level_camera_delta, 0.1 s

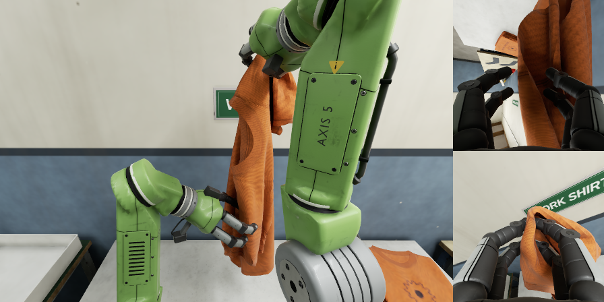R 66 16 453, -17 26 95, 88 48 2, 0, tips 19 -4 147, 18 11 147, -18 5 146, -18 -5 147. L 35 368 371, 73 62 29, -37 0 93, 50, tips 18 33 147, 18 -33 147, -18 -32 147, -18 33 147. Base. Head 0 26. Camera 862, 0 44 90, 100 0 0

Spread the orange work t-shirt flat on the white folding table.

R500500500500500500500t500533477i500454466m500457465r500545463 L513500505501500500501t500500500i500500500m500500500r500500500 B500500500 E500500
